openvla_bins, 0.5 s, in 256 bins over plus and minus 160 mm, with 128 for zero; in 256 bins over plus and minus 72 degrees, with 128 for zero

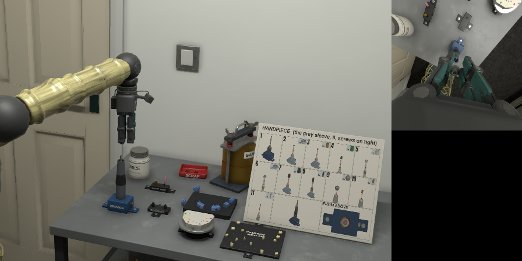R -225 17 1785, -5 94 34, -2 34 -94, 21. Base. Camera 896, 5 -94 -34

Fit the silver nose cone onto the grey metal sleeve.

126 161 139 128 128 128 0 128 128 128
